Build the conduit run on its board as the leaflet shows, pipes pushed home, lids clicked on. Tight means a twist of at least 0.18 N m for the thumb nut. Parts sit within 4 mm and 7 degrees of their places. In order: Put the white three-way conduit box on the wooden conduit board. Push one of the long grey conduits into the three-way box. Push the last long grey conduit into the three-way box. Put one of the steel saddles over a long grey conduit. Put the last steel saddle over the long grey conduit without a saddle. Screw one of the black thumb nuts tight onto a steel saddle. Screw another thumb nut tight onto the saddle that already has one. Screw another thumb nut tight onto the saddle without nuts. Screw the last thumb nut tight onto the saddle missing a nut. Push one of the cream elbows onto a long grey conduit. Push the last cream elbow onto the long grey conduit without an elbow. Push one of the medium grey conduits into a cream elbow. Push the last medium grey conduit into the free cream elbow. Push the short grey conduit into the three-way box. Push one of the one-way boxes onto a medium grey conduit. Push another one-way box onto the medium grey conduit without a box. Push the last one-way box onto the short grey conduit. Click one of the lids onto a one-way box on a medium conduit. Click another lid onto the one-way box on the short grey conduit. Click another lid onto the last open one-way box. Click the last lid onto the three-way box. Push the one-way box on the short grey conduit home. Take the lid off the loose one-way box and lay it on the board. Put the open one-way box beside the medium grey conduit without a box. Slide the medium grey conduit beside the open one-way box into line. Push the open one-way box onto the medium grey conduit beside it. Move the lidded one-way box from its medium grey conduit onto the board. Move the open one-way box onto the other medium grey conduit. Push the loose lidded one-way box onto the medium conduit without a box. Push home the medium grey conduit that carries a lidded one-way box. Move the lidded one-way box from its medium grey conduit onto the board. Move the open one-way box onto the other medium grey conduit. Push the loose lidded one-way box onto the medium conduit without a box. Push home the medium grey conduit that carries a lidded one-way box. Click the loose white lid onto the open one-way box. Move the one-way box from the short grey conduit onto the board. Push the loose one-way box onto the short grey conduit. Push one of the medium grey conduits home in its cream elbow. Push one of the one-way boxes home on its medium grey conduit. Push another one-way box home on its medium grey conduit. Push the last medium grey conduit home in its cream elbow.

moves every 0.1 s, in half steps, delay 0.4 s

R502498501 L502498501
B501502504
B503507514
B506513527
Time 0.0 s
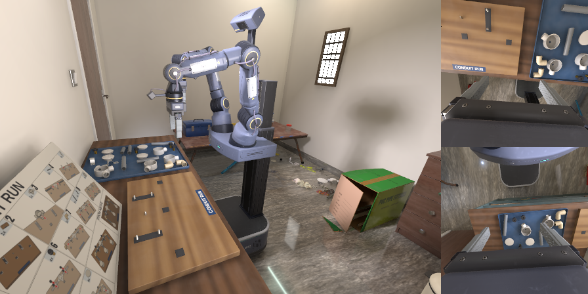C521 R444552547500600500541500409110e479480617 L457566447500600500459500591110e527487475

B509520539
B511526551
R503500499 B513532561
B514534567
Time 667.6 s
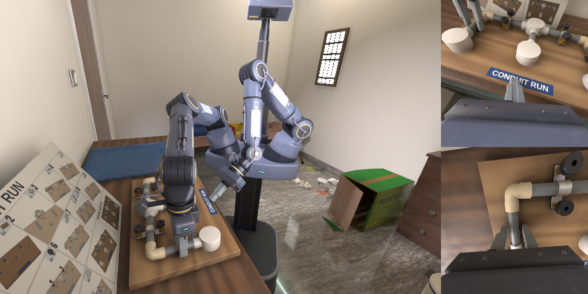C521 R480615348500600500463500593033e470535423 L497614402436564457443498582000e534505457

hold
hold
R504498502
R505498503
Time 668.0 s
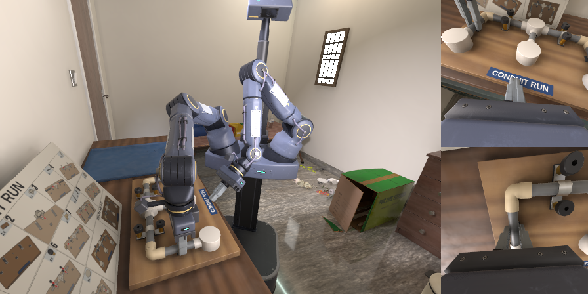C521 R480615348500600500463500593019e470535423 L497614402436564457443498582000e534505457

R507498504
R507498504
R507498504
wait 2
R507498504
hold
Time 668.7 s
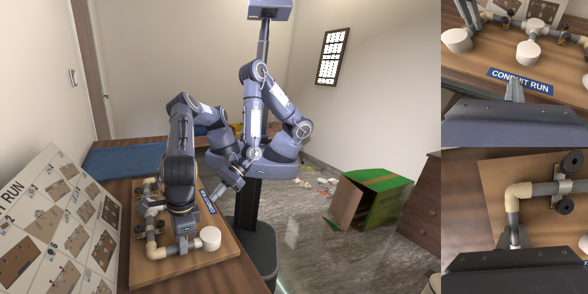C521 R480615348500600500463500593019e470535423 L497614402436564457443498582000e534505457

R509498505
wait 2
R505498503 L505478503500500500540
R503498504500500500510 L509456505500500500540
R503498504500500500507 L517438511500500500540
R503494504 L524434518500500500540e558444527
R504472502 L527434521500500500540
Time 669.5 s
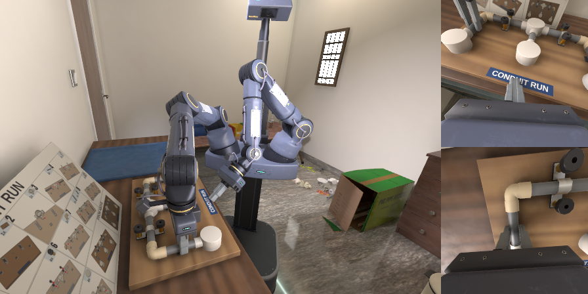C521 R480615348500600500463500593019e470534424 L497613402436564457443498582000e535503458

R501446503 L528438520500500500532
R500428509 L522454514
R496422520500500500540 L513470509
R490426544500500500540 L506482506
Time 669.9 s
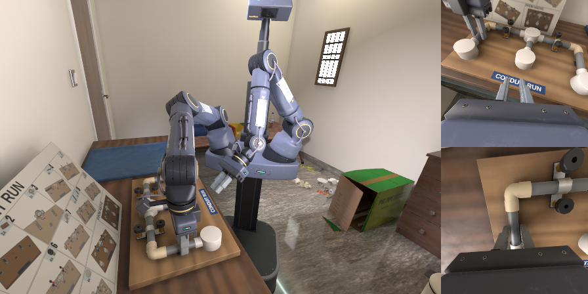C521 R481614349500600500463500593026e470533424 L501601404436564457443498582035e548491463

R484436567500500500540 L504490505
R479446584500500500540e452428567
R478456591500500500538e452436572
R476458594e460436578 L501498503
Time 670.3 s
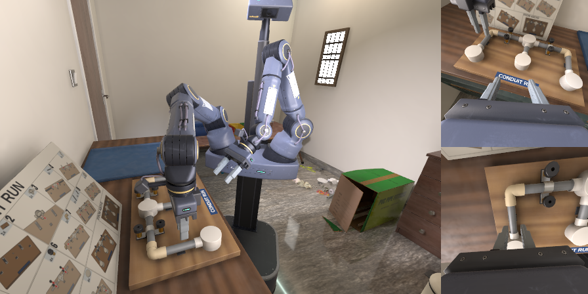C521 R480599351500600499463500593027e467522430 L504592407436564457443498582060e558485465

R479460593
R480460592
R480460592
R479460589
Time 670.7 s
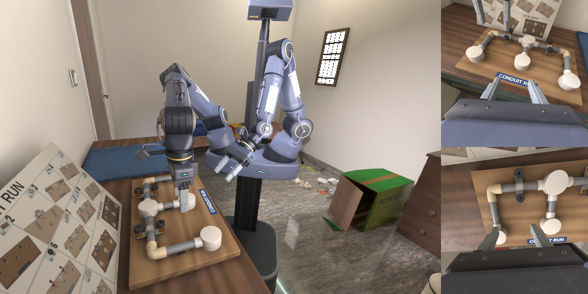C521 R476588370499600499463501593083e458507446 L505592407436564457443498582060e558485466

R481462581
R487472561
R492482539
R495490522
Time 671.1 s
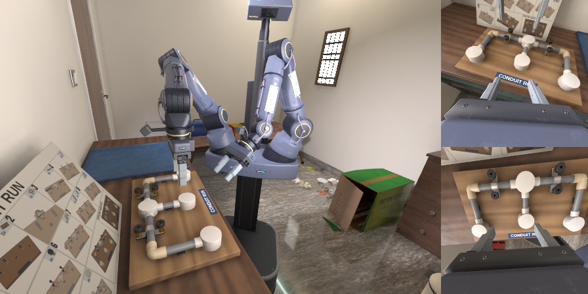C521 R471578391499600499463501593086e455495465 L505591407436564457443498582060e558485466

R498494512
R501496507
hold
hold
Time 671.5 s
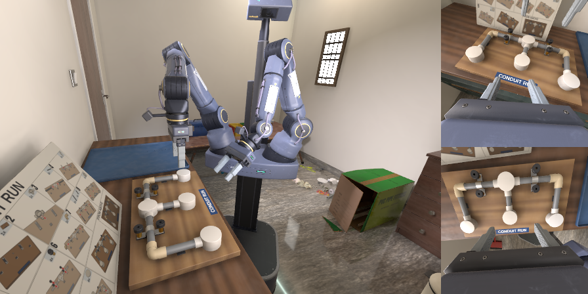C521 R468574401500600499463501593086e455490475 L505591407436564457443498582060e558485466

hold
hold
hold
hold
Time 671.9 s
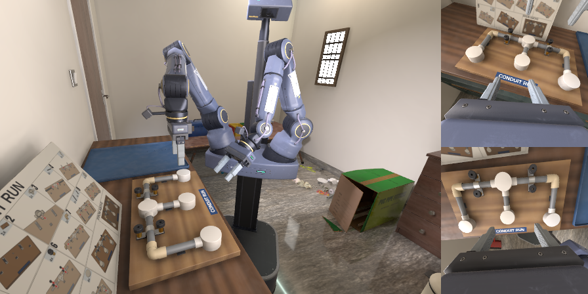C521 R468574402500600499463501593086e455490475 L505592407436564457443498582060e558485466

hold
hold
hold
hold
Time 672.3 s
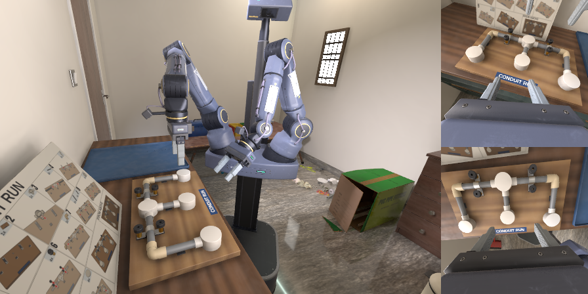C521 R468574402500600499463501593086e455490475 L505592407436564457443498582060e558485466

hold
hold
hold
hold
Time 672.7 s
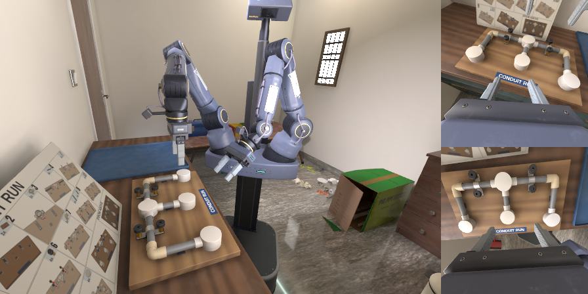C521 R468574402500600499463501593086e455490475 L505592407436564457443498582060e558485466

done
